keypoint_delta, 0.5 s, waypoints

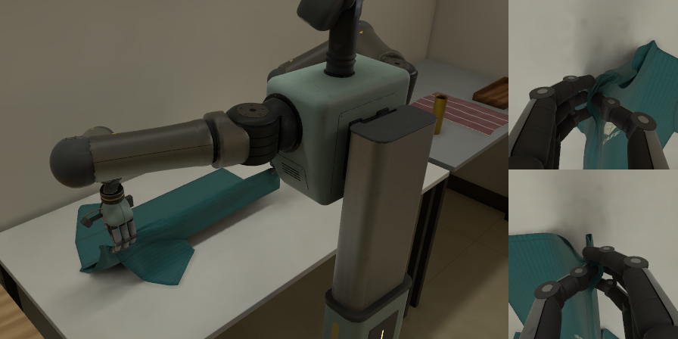R 96 921 1581, 1 100 1, 70 0 -72, 0, tips 0 -3 142, 23 -3 141, 0 14 148, -23 2 144. L -344 919 1157, 0 100 1, -69 -1 72, 1, tips 0 7 141, 23 -7 144, 0 -12 146, -23 -6 144. Base. Camera 1064, 1 51 86, 100 -2 0

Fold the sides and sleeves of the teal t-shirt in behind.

R480463522t500515492i500500500m500481493r500494497 L479463521502501497496501503t500485492i500507497m500513495r500506497
